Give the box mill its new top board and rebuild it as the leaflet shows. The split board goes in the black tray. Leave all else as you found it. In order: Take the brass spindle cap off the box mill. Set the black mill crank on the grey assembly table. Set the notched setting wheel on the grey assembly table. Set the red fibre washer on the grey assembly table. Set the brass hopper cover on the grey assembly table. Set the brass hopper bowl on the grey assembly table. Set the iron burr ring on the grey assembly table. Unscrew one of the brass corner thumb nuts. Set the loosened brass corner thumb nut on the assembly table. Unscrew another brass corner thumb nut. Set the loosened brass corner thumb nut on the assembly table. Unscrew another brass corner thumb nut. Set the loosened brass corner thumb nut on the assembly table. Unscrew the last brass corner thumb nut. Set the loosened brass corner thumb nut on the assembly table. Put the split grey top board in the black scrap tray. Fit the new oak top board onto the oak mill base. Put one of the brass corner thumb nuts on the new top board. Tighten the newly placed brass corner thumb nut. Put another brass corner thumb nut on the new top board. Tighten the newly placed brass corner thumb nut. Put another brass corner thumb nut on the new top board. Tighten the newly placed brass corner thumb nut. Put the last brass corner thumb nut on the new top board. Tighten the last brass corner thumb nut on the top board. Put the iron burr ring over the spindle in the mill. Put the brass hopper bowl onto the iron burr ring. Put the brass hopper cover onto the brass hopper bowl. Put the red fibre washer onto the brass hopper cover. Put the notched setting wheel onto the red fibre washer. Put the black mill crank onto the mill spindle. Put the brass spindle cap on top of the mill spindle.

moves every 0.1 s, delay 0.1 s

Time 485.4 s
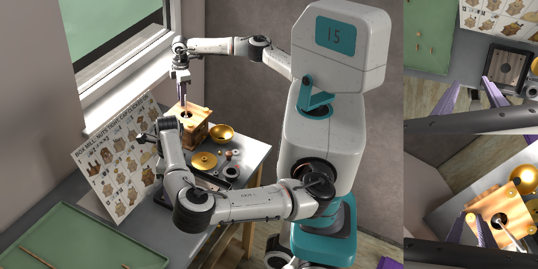C540 R485778625500600500529500404038e559707614 L482760481500600500519500598061e501690408

hold
hold
hold
R499482502500488501500
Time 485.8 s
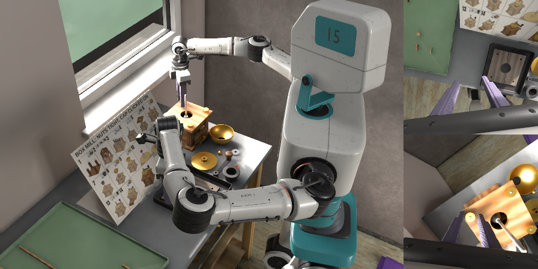C540 R485778625500600500529499404038e559707614 L482760481500600500519500598061e501690408

R499463504500475501500
R499450505500467500500
R499447504500462500500
R499445502501458500500
